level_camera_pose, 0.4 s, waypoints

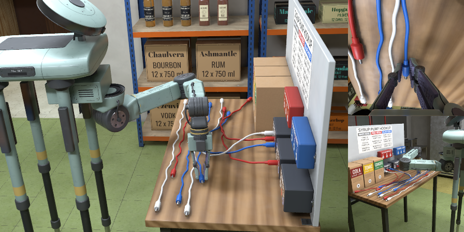R 51 866 1350, 0 98 -21, 100 0 3, 17. Base. Camera 889, -2 42 91, 100 5 0
R513716588500598479600500503017 B500500500

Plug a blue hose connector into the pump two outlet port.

R519702586506598480595500530000
